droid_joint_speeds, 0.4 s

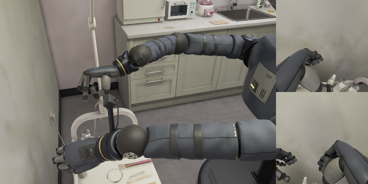R joints 95 4 -81 60 41 -46 82, 755 121 946, 42 50 -75, 89 -8 44, 0, tips 21 44 80, 17 48 125, 6 43 75, -10 40 66, -22 38 59. L joints 110 38 -125 61 -46 24 -141, 780 238 867, 25 -70 -67, -94 -34 0, 73, tips 15 -3 124, 21 -91 126, 4 -91 125, -12 -92 121, -27 -89 109. Torso joints 448. Camera 647 719 1350, -7 -84 -54, -100 9 -1

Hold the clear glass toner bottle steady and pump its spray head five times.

done
